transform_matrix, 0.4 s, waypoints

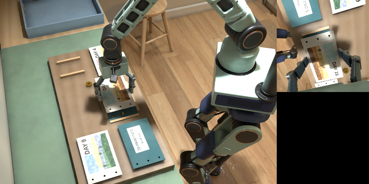R 463 138 72, 1 0 -100, 86 51 0, 114. Camera 204 962 1052, 13 -65 -75, -98 -20 0
matrix: -0.505 0.863 0.006 0.463 0.863 0.505 0.000 0.138 -0.003 0.005 -1.000 0.072; gripper: 0.114

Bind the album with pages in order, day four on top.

matrix: -0.505 0.863 -0.003 0.452 0.863 0.505 0.001 0.144 0.002 -0.002 -1.000 0.058; gripper: 0.111
